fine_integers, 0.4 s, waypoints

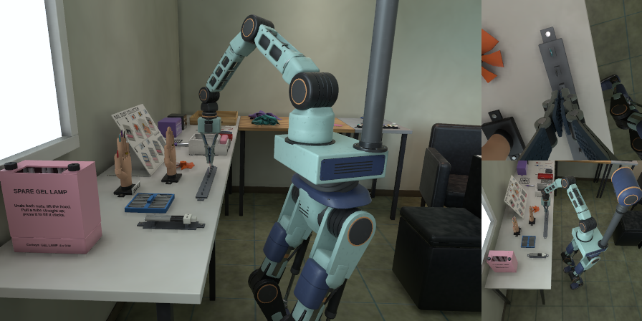R 213 -535 850, 0 0 -100, -94 34 0, 0. Base. Camera 544 894 1255, -30 -91 -27, -95 31 1
21350,-53455,85033,18071,-25686,1,46,0,0,0

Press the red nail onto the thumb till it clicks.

29456,-47672,95778,18090,-25699,9,0,-12,-8,1
